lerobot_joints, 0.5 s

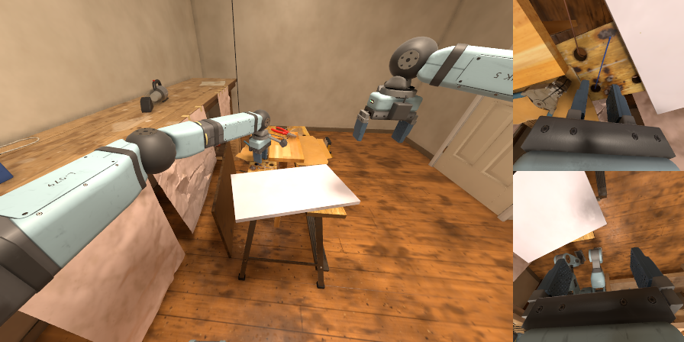R joints 108 45 -95 94 -77 97 -131, 619 -281 1030, 0 0 -100, 0 -100 0, 94. L joints 88 2 -95 38 92 -83 98, 809 53 825, 4 -1 -100, -87 49 -4, 31. Torso joints 136. Camera 155 8 1223, 81 8 -58, 9 -100 0
{"right_j1.pos": 108.1, "right_j2.pos": 45.1, "right_j3.pos": -94.5, "right_j4.pos": 94.0, "right_j5.pos": -76.6, "right_j6.pos": 97.4, "right_j7.pos": -130.7, "right_grip.pos": 100, "left_j1.pos": 87.7, "left_j2.pos": 1.6, "left_j3.pos": -95.3, "left_j4.pos": 38.3, "left_j5.pos": 91.7, "left_j6.pos": -82.5, "left_j7.pos": 97.8, "left_grip.pos": 33, "t1.pos": 136.4}

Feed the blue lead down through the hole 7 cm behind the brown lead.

{"right_j1.pos": 108.1, "right_j2.pos": 45.1, "right_j3.pos": -94.5, "right_j4.pos": 94.0, "right_j5.pos": -76.6, "right_j6.pos": 97.4, "right_j7.pos": -130.7, "right_grip.pos": 100, "left_j1.pos": 94.2, "left_j2.pos": 9.7, "left_j3.pos": -95.0, "left_j4.pos": 55.0, "left_j5.pos": 95.4, "left_j6.pos": -88.3, "left_j7.pos": 106.0, "left_grip.pos": 85, "t1.pos": 136.7}
